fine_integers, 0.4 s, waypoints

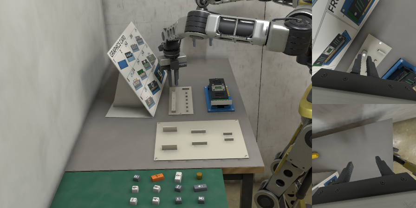R 560 -214 121, 0 0 -100, -88 -48 0, 67. L 546 112 54, 0 0 -100, -70 -71 0, 16. Base. Camera -186 1391 722, 48 -75 -46, -86 -51 -7
55999,-21445,12108,-26972,16074,-30,6658,54580,11162,5421,29035,-11921,19,1568,0,0,0

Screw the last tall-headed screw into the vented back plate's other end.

55994,-21447,12120,-26959,16067,-14,6658,54557,11203,2704,29070,-11863,22,1568,-8,0,0
